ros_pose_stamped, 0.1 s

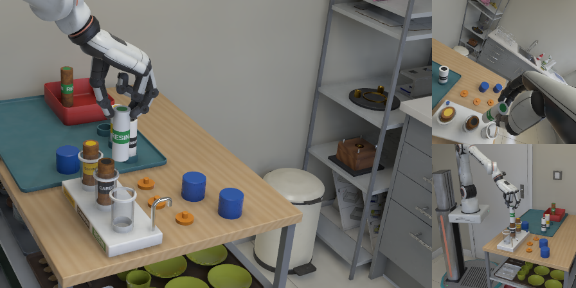R 487 -290 293, 1 0 -100, 90 -43 1, 29, tips 21 42 176, 34 93 178, 9 92 178, -14 60 80, -31 59 73. Base. Camera -385 -1318 915, 67 58 -46, 68 -73 8
pose: {position: {x: 0.4867, y: -0.2898, z: 0.2928}, orientation: {x: 0.845, y: 0.536, z: 0.006, w: 0.002}}
gripper: {position: 0.0289}
thumb: {thumb_x: 0.0215, thumb_y: 0.0424, thumb_z: 0.1761}
index: {index_x: 0.0341, index_y: 0.0930, index_z: 0.1775}
middle: {middle_x: 0.0091, middle_y: 0.0922, middle_z: 0.1777}
ring: {ring_x: -0.0141, ring_y: 0.0604, ring_z: 0.0796}
little: {little_x: -0.0310, little_y: 0.0593, little_z: 0.0726}
base: {forward: 0.0000, left: 0.0000, turn_left: 0.000}

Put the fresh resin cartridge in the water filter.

pose: {position: {x: 0.4619, y: -0.3270, z: 0.2750}, orientation: {x: 0.857, y: 0.515, z: 0.000, w: 0.004}}
gripper: {position: 0.0141}
thumb: {thumb_x: 0.0219, thumb_y: 0.0535, thumb_z: 0.1732}
index: {index_x: 0.0324, index_y: 0.0882, index_z: 0.1769}
middle: {middle_x: 0.0089, middle_y: 0.0874, middle_z: 0.1761}
ring: {ring_x: -0.0143, ring_y: 0.0607, ring_z: 0.0792}
little: {little_x: -0.0303, little_y: 0.0590, little_z: 0.0732}
base: {forward: 0.0001, left: 0.0000, turn_left: 0.000}
